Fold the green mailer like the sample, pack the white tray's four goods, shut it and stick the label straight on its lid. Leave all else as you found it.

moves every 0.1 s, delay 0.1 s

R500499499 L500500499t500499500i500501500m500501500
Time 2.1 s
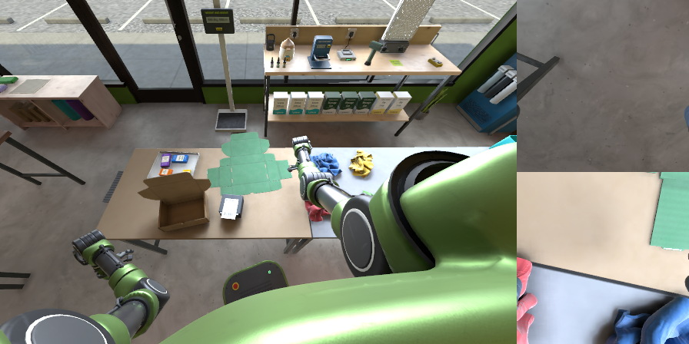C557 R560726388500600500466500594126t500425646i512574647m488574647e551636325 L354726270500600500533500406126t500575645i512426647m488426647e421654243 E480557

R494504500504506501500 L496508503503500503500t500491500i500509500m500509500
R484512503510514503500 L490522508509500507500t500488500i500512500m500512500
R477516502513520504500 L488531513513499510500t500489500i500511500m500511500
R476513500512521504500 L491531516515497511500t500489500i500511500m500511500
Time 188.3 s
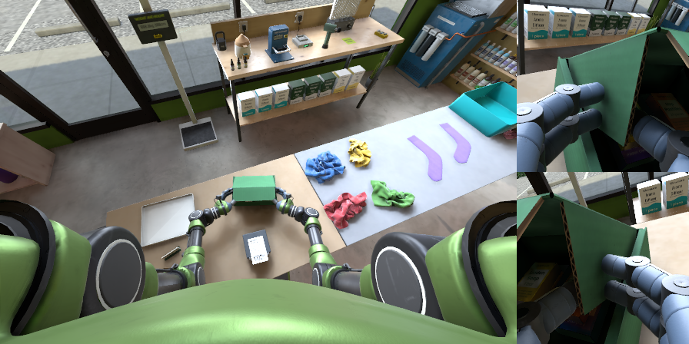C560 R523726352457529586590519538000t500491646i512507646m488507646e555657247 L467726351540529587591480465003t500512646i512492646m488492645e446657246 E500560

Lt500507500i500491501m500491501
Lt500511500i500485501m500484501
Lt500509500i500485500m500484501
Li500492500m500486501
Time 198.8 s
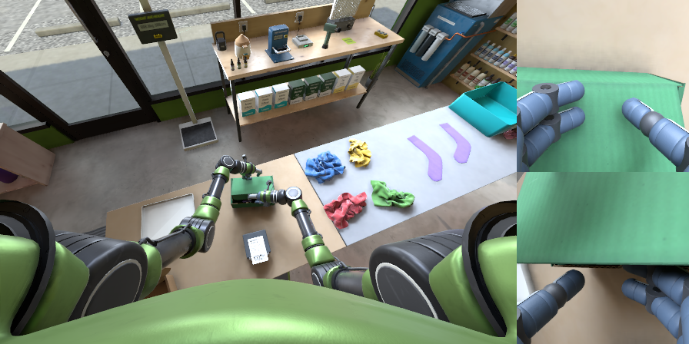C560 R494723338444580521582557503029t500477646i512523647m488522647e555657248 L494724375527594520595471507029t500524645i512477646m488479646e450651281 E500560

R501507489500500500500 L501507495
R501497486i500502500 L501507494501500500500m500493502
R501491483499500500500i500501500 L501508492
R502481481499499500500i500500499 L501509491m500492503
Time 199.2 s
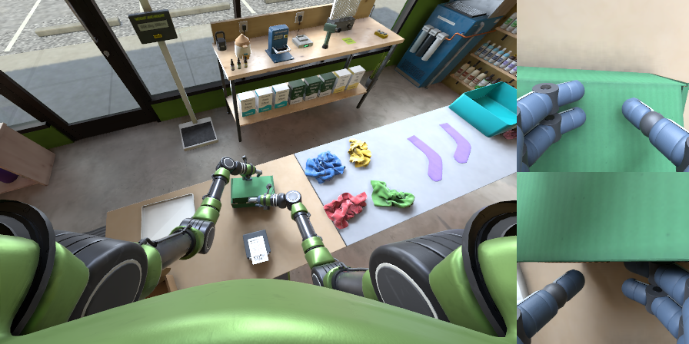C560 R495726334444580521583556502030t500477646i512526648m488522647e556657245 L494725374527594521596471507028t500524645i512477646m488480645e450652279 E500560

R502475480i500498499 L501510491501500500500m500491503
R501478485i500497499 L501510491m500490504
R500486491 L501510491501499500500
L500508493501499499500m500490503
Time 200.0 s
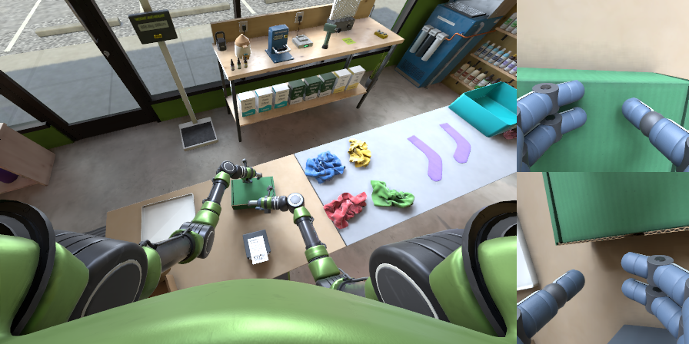C560 R495719329444581520582556503029t500477646i512523646m488522647e558656238 L494728372527594523595471507028t500524645i512477646m488480645e449653277 E500560

Lm500486504
R500497499 L501500496
R500492499 L501490496m500485504
R500490499 L501477497m500485504
L500464498m500487503
L500462499m500501500
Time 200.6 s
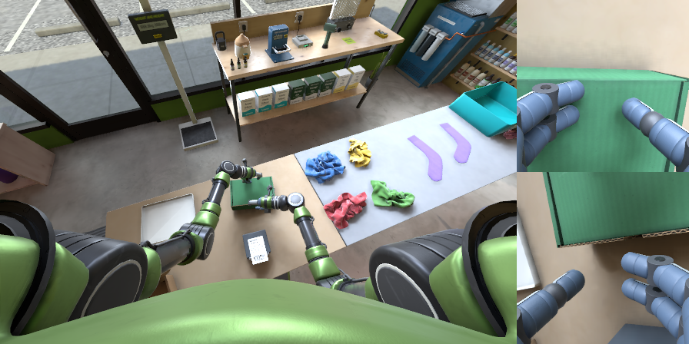C560 R495717329444581520582557503029t500477646i512523646m488522647e558656237 L494725371527594522595471507033t500524645i512477646m488470649e449653275 E500560

R500498498 L500473499m500509498
L500487498m500511497
hold
hold
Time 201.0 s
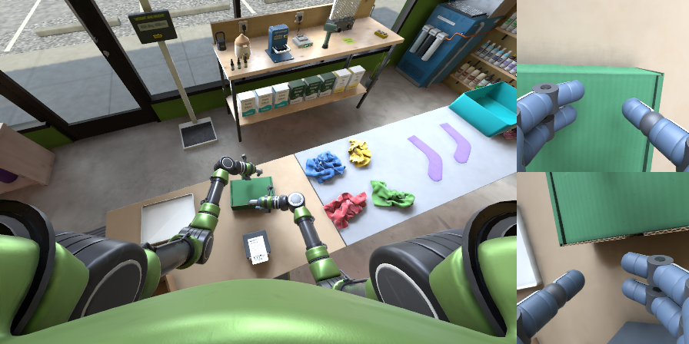C560 R495716329444581520582557503029t500477646i512523646m488522647e558656237 L494716371527594523595471507031t500524645i512477646m488475647e449654273 E500560

hold
B500500501
B497497508
B491491521
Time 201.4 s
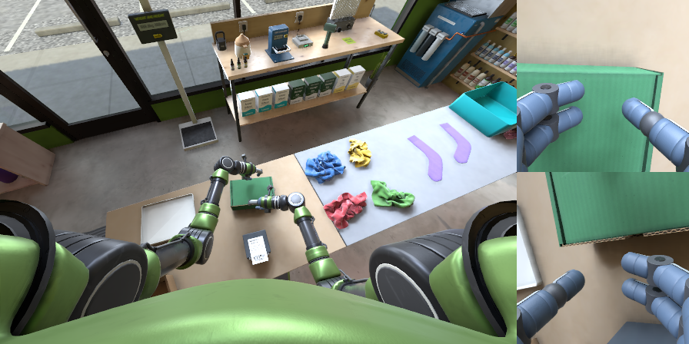C560 R495716328444581520582557503029t500477646i512523646m488522647e558656237 L494716370527594522595471507030t500524645i512477646m488477647e449654272 E500560

B485484537
B480478551
B476473562
L502498498 B473469570
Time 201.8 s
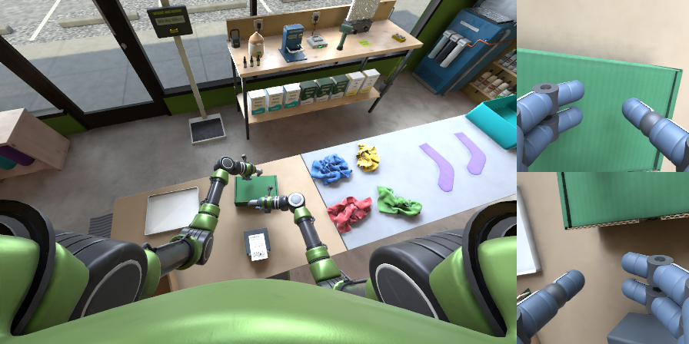C560 R496716328444581520583556503029t500477646i512523646m488522647e560656235 L495716370527594522595470507030t500524645i512477646m488477647e450654268 E500560

B471466575
B471466576
B472468573
B475472566
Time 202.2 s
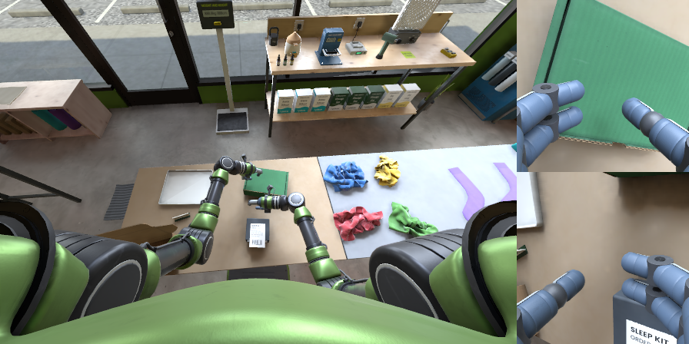C560 R495716329444581520582556503029t500477646i512523646m488522647e559656238 L494716371527594523595471507030t500524645i512477646m488477647e449654271 E500560

B479476556
B484481544
B489487529
B495494514
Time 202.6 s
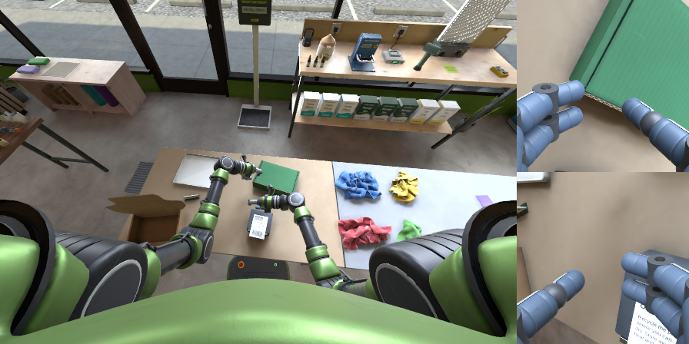C560 R495716329444580520582557503029t500477646i512523646m488522647e558656238 L494715371527594523595471507030t500524645i512477646m488477647e448654273 E500560

hold
hold
hold
hold
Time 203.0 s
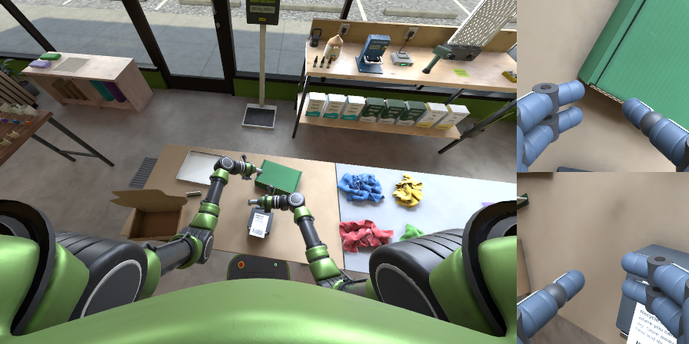C560 R495716329444581520582557503029t500477646i512523646m488522647e558656237 L494716371527594522595471507030t500524645i512477646m488477647e449654272 E500560

hold
hold
hold
hold
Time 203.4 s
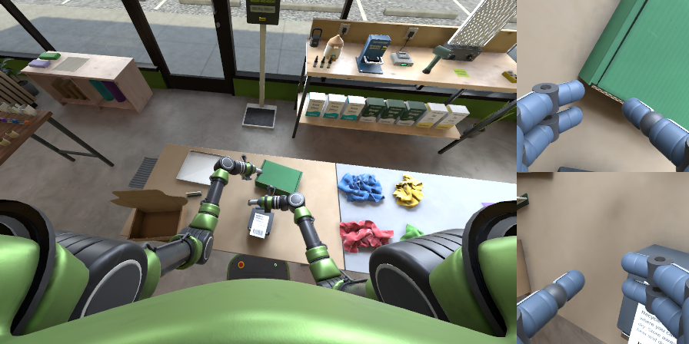C560 R495716329444581520582557503029t500477646i512523646m488522647e558656237 L494716371527594523595471507030t500524645i512477646m488477647e448654273 E500560

hold
hold
hold
hold
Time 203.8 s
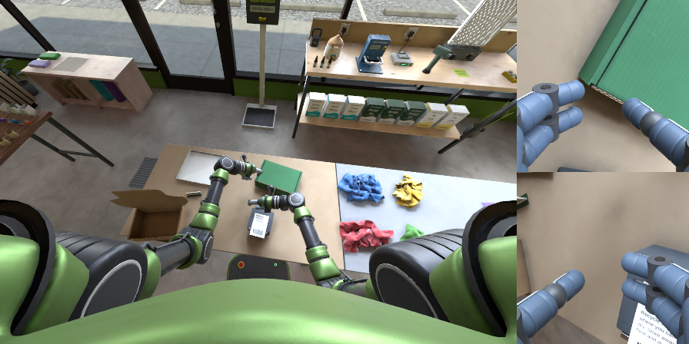C560 R495716328444581520582557503029t500477646i512523646m488522647e558656237 L494716370527594522595471507030t500524645i512477646m488477647e449654272 E500560

R507499505500501499500t500504500i500497500m500497500 Lt500498500i500502500m500502500
R515499514500503498500i500495500m500496500 Lt500496499m500503499
R527499528499505497500t500501500i500499500m500499500 Lt500499500m500502500
R537499538498508496500t500505498i500496499m500496499 L500500498500501501500t500495499i500503499m500504499
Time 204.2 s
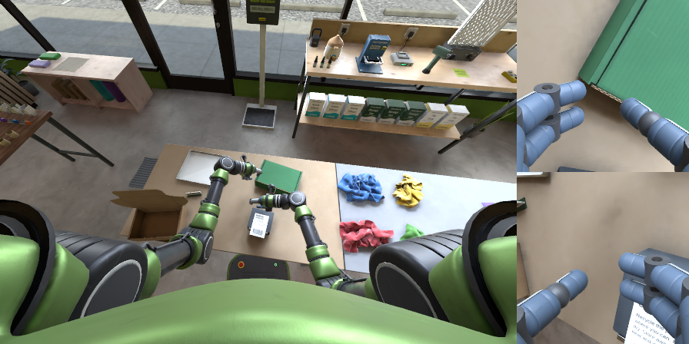C560 R499716332446581521583555501023t500480646i512520646m488520647e557656239 L494716371527594523595471507026t500521645i512479646m488479646e449654273 E500560

R546498547498509495500t500501500i500498500m500498500 L500500489502505503500t500501500i500500501m500500501
R552498552498510494500t500505498i500496499m500496499 L501501476505512507500
R554497555498511494500t500508497i500494498m500494498 L501502459509519512500t500502501i500499501
R555497555498511494500t500499501i500500501m500500501 L502502446512526517500
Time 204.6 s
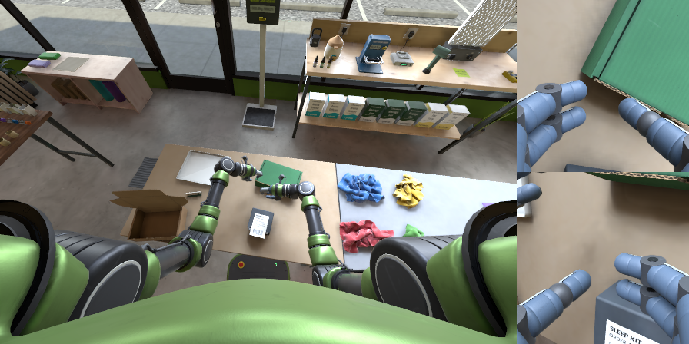C560 R514716348452585524586551491015t500484644i512516646m488516646e555657248 L494716365524594524597476497026t500522645i512479647m488479647e448655268 E500560

R556497555498511493500m500502501 L502502437515530519500
R556497556498511493500 L501502434516531520500
R556497556498511493500i500501500 L501501432517532520500
R555498557498512493500t500499500 L500500433518532520500
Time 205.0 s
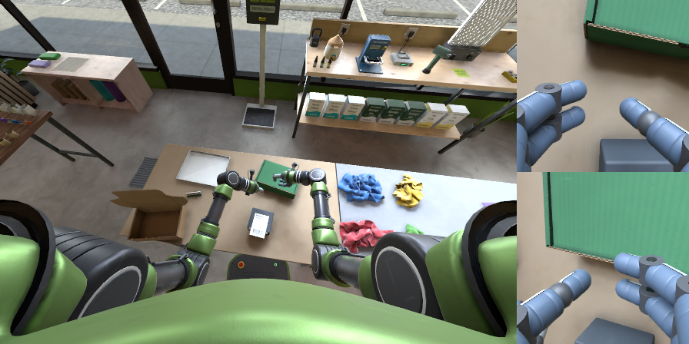C560 R532715366461588527587545479019t500481646i512517647m488518647e557656264 L494717345513593534593501463026t500522646i512479647m488479647e445657251 E500560

R555498556498512493500 L500500433518532519500
R552498553498511493500 L500499434519532518500
R539497538499508495500 L500499434519532518500
R522497521 L500499435519532517500
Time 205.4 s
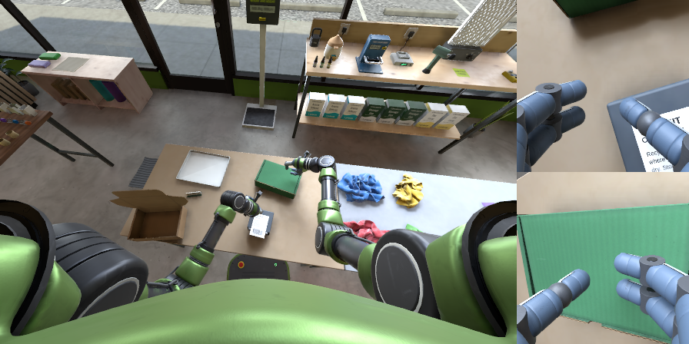C560 R547715382469591529587539469020t500481645i512517646m488518647e561653276 L494717327509587548575526439026t500522646i512479647m488479647e439656237 E500560

L500500437520532517500
L499502439520532516500
L500504442521532515500
L500507445520533515500
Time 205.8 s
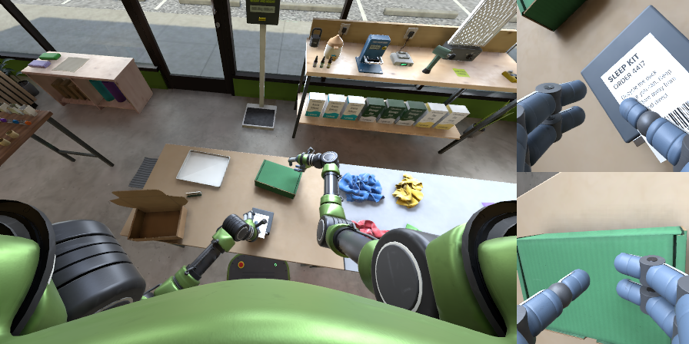C560 R551715385472591529586538466020t500481645i512517646m488518647e563651281 L495717306514576564539555426026t500522646i512479647m488479647e419650225 E500560

R499500500 L501511448520533514500
L501515452520533514500
L501519458520532513500
L502521464518530512500
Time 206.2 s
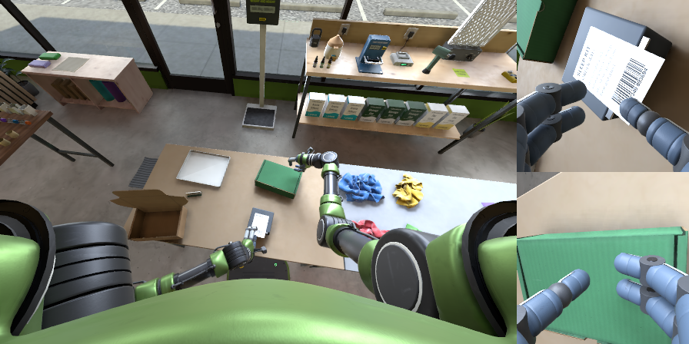C560 R551715386472591529586537466020t500481645i512517646m488518647e563651281 L495721291527563572503575433026t500522646i512479647m488479647e403646234 E500560

L501516475513521508500
L501510486507512505500
hold
hold
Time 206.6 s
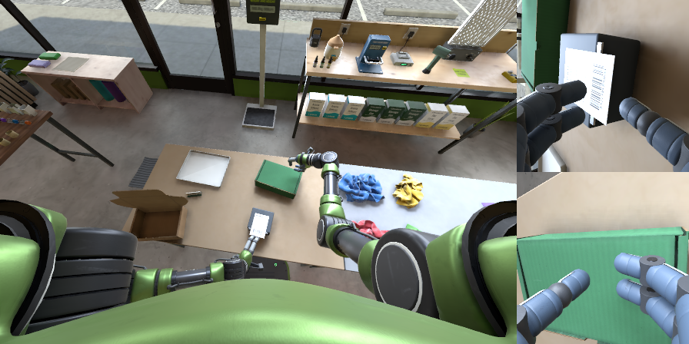C560 R551715385472591529586537466020t500481645i512517646m488518647e563651281 L496725285536557573486581443026t500522646i512479647m488479647e400645243 E500560

hold
hold
L502507506
L503513514499501500500
L505518521
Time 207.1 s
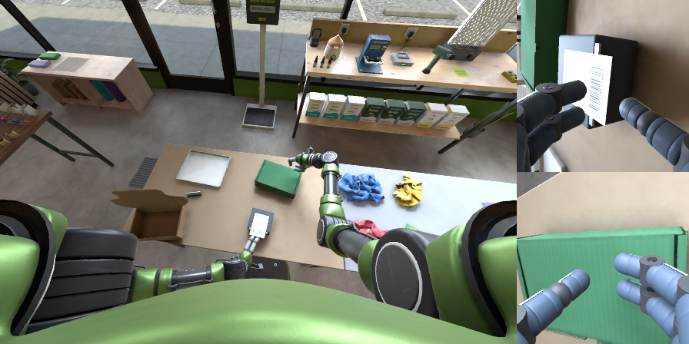C560 R551715385472591529586537466020t500481645i512517646m488518647e563651281 L496726285536558573485581443026t500522646i512479647m488479647e400645243 E500560

L505517523
L506513522
L505508519
L504504513
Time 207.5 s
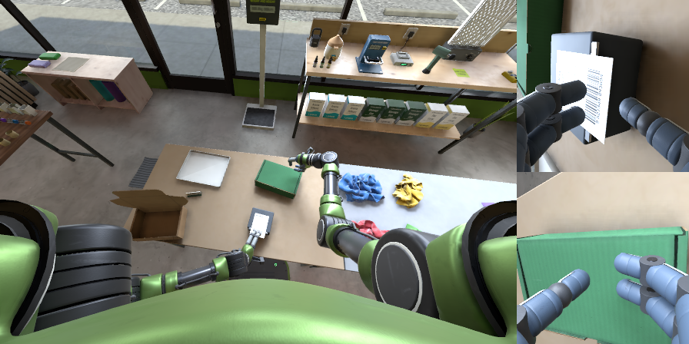C560 R551715385472591529586537466020t500481645i512517646m488518647e563651281 L498731292537558572485581443026t500522646i512479647m488479647e406647236 E500560

hold
hold
hold
hold
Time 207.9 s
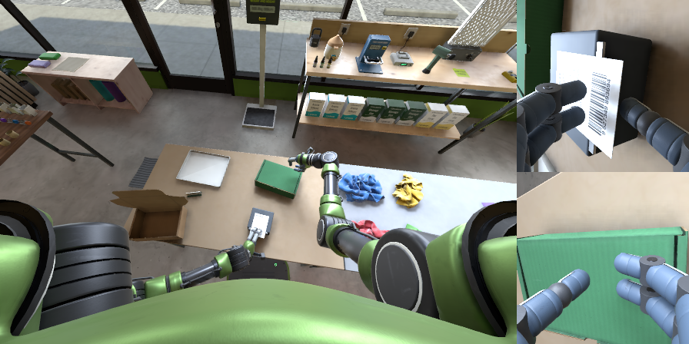C560 R551715385472591529586537466020t500481645i512517646m488518647e563651281 L499732295537558572485581443026t500522646i512479647m488479647e409649234 E500560

Lt500494500i500506500m500506500
hold
Li500506500m500506500
Lt500494500i500506500m500506500
Lt500494500i500506500m500506500
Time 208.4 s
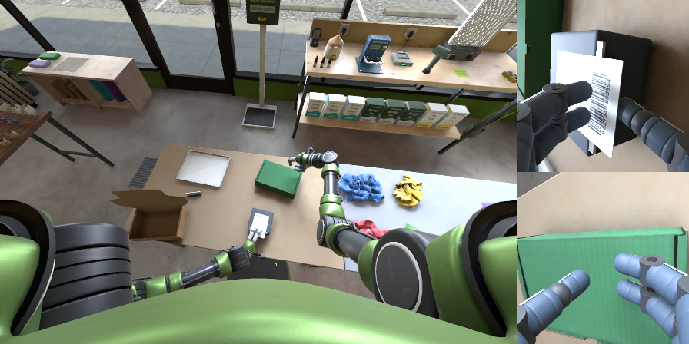C560 R551715385472591529586537466020t500481645i512517646m488518647e563651281 L499732295537558572485581443016t500517646i512484647m488484647e409649234 E500560

Li500506500m500506500
Lt500494499i500507499m500507499
Lt500494499i500507499m500507499
L500499499t500499499i500502499m500502499
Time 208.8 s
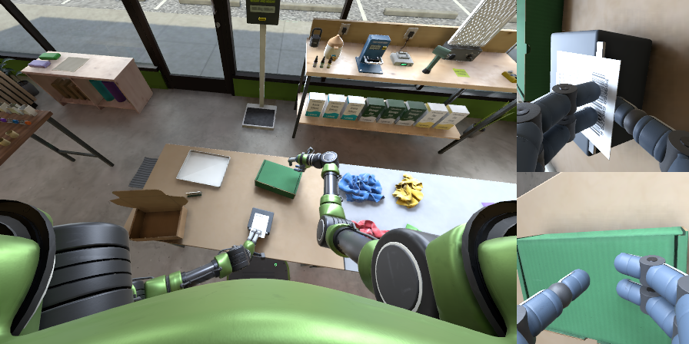C560 R551715385472591529586537466020t500481645i512517646m488518647e563651281 L499732295537558572485581443003t500510646i512492647m488490647e409648234 E500560

L500498500t500497499i500503499m500505498
L500496501t500493496i500505497m500507496
L500495501t500491496i500507497m500509496
L500494501i500506497
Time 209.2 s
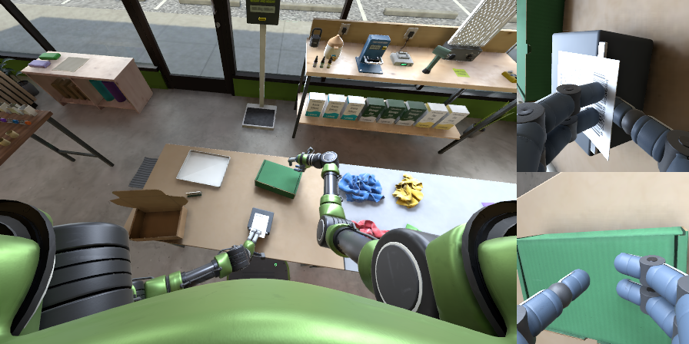C560 R551715385472591529586537466020t500481645i512517646m488518647e563651281 L499731296537558572485581443000t500508645i512493646m488491647e409648233 E500560

L500495501i500506497
L500489502
L501479505i500507497
L502465510
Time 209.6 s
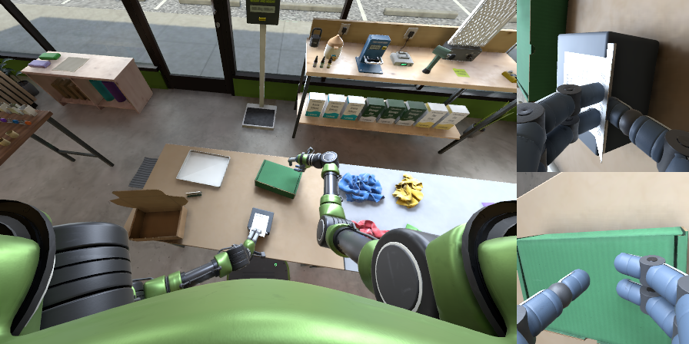C560 R551715385472591529586537466020t500481645i512517646m488518647e563651281 L499729296537558572485581443000t500507644i512493646m488493646e409648232 E500560

L504451517
L505447521
L506450520
L507462521
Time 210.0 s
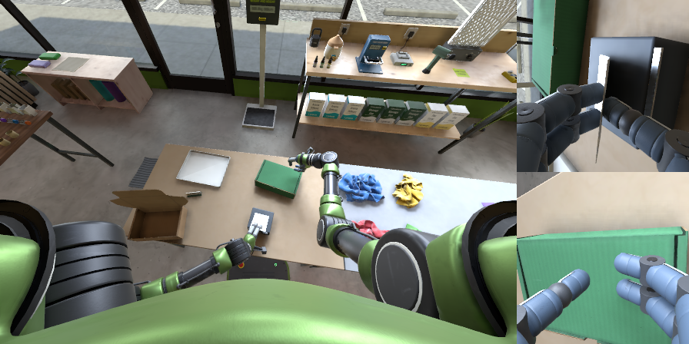C560 R551715385472591529586537466020t500481645i512517646m488518647e563651281 L500715302537559572485580442000t500507644i512494646m488493646e411648228 E500560

L509475524500501500500
L513486534499502500500
L519491546499503501500
L525493560499503501500
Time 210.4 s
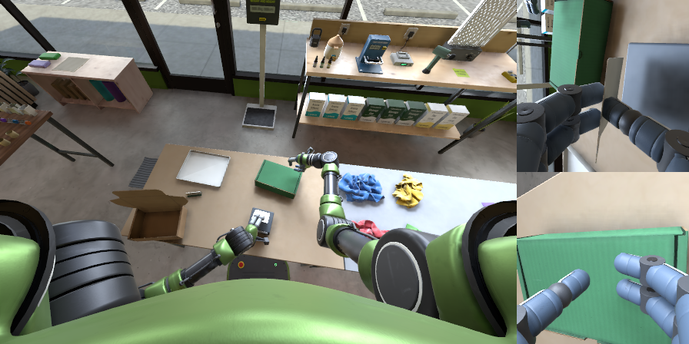C560 R551715385472591529586537466020t500481645i512517646m488518647e563651281 L502707309538559571484580442000t500507644i512494646m488493646e416650228 E500560

L529494571499503501500
L531496578
L532496582499502501500
L532497583498502501500
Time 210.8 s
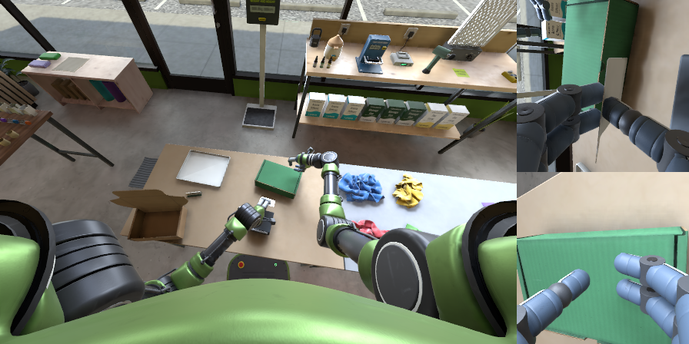C560 R551715385472591529586537466020t500481645i512517646m488518647e563651281 L512706332540560569481579442000t500507644i512494646m488493646e438656242 E500560

L533496583498502501500
L532498579498502501500
L530499573499503501500
L526501563498503501500
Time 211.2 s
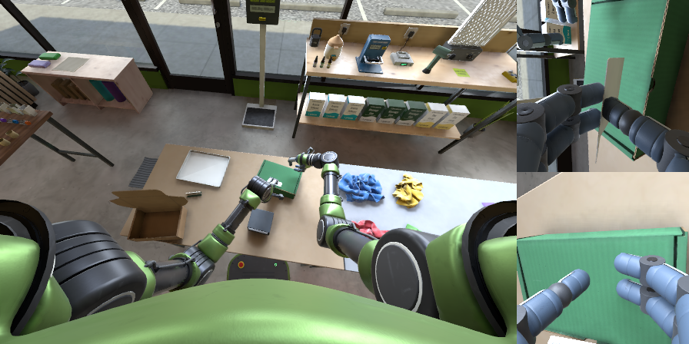C560 R551715385472591529586537466020t500481645i512517646m488518647e562651281 L523705358541562567479578441000t500507644i512494646m488493646e455655264 E500560

L522503551498503501500
L515503536
L508502520
L502500508500501500500
